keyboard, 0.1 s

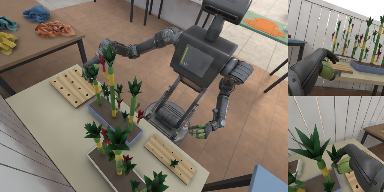R -231 627 571, 7 79 -61, -98 -4 -17, 6, tips 15 35 124, 24 54 126, 7 57 125, -10 43 56, -22 42 51. L 405 797 370, -94 35 4, 24 56 79, 28, tips 14 -25 125, 24 -68 125, 6 -69 125, -10 -41 66, -21 -40 59. Base. Camera 872, 10 79 61, 99 -13 0

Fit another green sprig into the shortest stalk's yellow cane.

R> z4 thumb 0 -2 0 index 0 2 0 middle 0 2 0
